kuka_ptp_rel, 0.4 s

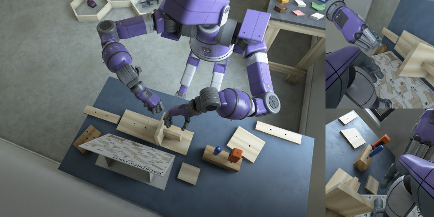R joints 119 59 -85 110 107 -55 -41, 499 -124 288, 27 5 -96, 9 99 7, 11, tips 18 29 107, 18 65 108, 7 43 74, -10 40 66. L joints 100 30 -52 104 77 -78 -41, 542 14 327, 50 0 -87, 10 99 6, 44, tips 16 -17 125, 21 -76 126, 4 -76 125, -13 -77 122. Torso joints 424. Base. Camera 827 136 1194, -35 -22 -91, -38 92 -8

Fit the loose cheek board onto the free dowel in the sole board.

R: PTP_REL {A1 -0.07, A2 0.08, A3 0.03, A4 -0.10, A5 0.13, A6 -0.01, A7 -0.23}
R: GRIP(10.6)
L: PTP_REL {A1 0.06, A2 -0.16, A3 -0.08, A4 -0.13, A5 -0.08, A6 -0.01, A7 0.02}
L: GRIP(43.7)
SET_base({forward -12.2, left 69.0, turn_left -0.01})
